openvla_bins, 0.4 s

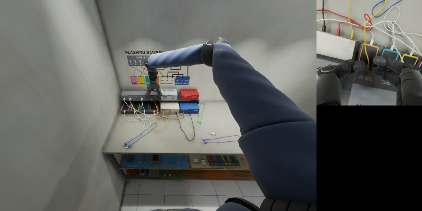R -42 -56 1003, 0 78 63, -98 12 -15, 17, tips 0 -21 159, 15 19 160, -15 19 160. Base. Camera 754, 0 -76 -65

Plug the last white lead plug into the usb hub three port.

136 168 70 128 135 133 35 128 126 128 128 131 128 128 130 128 128 128 128
